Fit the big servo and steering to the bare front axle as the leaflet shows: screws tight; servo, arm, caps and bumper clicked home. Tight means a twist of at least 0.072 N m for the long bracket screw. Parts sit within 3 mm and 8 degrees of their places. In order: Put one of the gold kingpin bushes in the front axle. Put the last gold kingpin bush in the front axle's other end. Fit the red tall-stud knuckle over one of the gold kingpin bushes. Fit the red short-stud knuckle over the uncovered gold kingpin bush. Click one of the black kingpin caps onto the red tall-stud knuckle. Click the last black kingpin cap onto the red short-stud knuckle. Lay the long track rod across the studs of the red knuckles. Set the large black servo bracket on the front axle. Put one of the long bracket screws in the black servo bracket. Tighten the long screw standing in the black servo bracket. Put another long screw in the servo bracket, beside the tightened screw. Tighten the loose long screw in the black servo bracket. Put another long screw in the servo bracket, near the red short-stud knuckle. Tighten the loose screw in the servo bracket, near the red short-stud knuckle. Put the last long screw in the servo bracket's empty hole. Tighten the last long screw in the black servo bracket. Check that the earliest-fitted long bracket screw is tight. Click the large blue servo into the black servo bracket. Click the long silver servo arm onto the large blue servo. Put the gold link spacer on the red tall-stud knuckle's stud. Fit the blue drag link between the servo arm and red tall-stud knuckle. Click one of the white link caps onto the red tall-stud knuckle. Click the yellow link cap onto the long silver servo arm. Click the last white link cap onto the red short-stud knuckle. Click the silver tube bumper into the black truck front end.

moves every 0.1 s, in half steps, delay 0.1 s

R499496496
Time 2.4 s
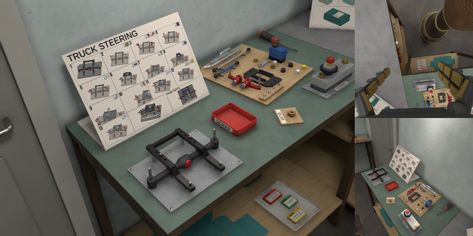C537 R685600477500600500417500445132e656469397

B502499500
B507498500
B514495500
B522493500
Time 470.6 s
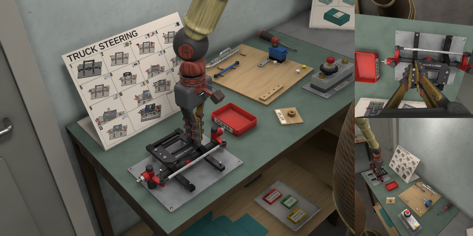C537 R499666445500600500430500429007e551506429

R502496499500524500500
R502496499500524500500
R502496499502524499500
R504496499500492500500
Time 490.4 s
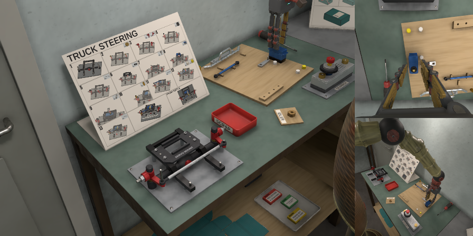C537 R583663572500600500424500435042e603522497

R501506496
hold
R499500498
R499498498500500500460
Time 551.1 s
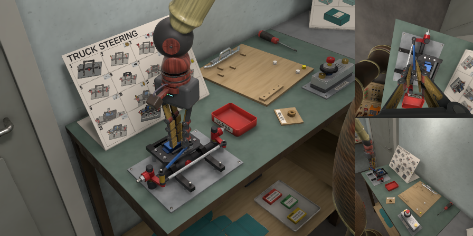C537 R490649428498600502416497554014e554498415

R576484583499480498500
R575492583501480497500
R576496583501478497500
R576498583499478498500
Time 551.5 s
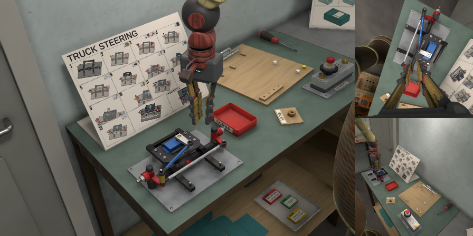C537 R506647445498600501409498542021e564492424

R579498584500480500500
R580498586502480499500
R579496584502478499500
R579496584501478497500
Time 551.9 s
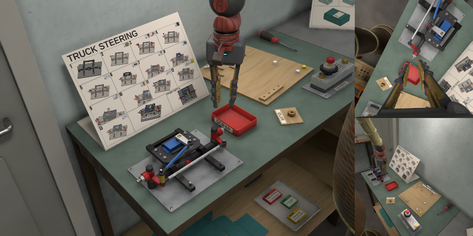C537 R522647463498600500404498527026e572489434

R577498585501480497500
R577498585501480497500
R577498585501480497500
R577496585501480497500
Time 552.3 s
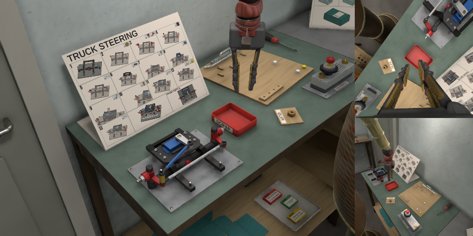C537 R538647481498600500401498512026e580488443

R579496584501478497500
R579498584502478499500
R577498585502480499500
R576498587501480497500
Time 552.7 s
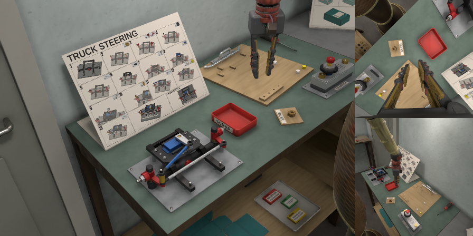C537 R554646499498600500400498496026e589489453

R576498587501480497500
R578498587501480497500
R578496587502478499500
R577498585502478499500
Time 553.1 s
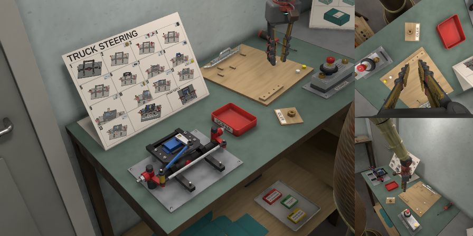C537 R570646517499600499402499482026e597491462

R577500585501480497500
R577502585501480497500
R573510584501480497500
R566520576501482497500
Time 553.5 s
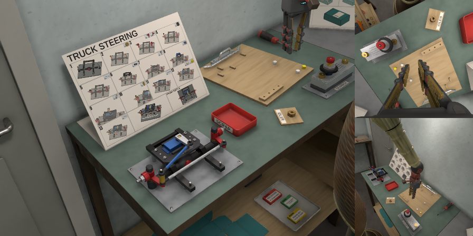C537 R586647535499600499406499467026e605495472

R551534555504486499500
R532540536504490499500
R516538516
R504528505
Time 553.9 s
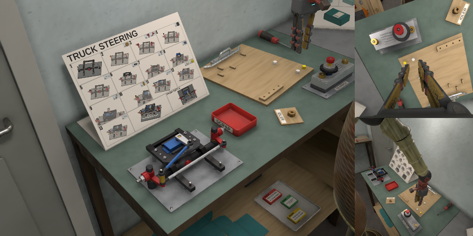C537 R596654546500600499409500458026e610502481

R499516498
R499508496
hold
R499502496
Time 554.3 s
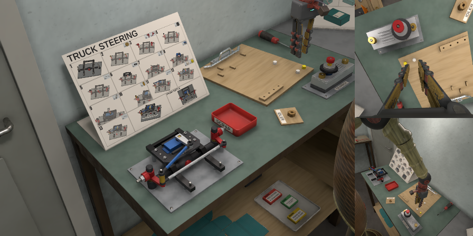C537 R596658546500600500409500458026e610505484

hold
hold
R501496497
hold
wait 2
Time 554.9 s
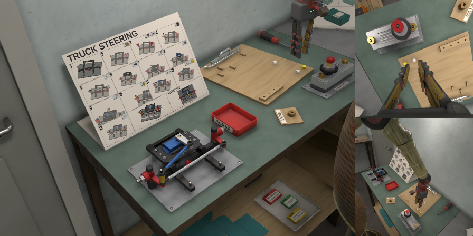C537 R596659546500600500409501458026e610506484

R499496496
R496498495
hold
hold
hold
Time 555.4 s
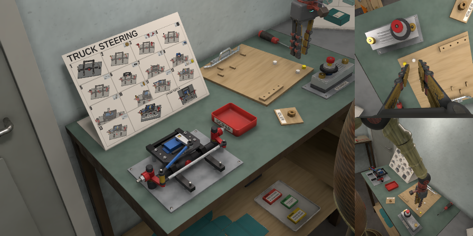C537 R596659546500600500409501458026e610506484

R501506497
R501520497
R501540496
R501552497
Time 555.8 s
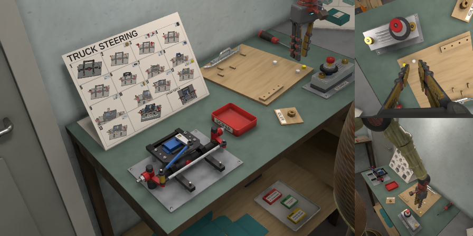C537 R596662546500600500409500458026e609507485

R499554498
R499544498
R501532496
R501520497
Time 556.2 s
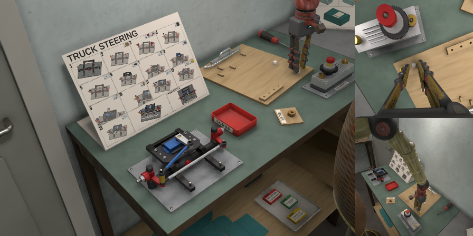C537 R596674546501600500409500458026e608516490

R501510496
R499504498
R499502498
hold
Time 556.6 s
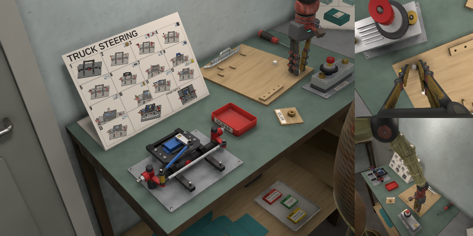C537 R596676546500600500409500458026e608518491

hold
R499496496500500500474
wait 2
R501498497
hold
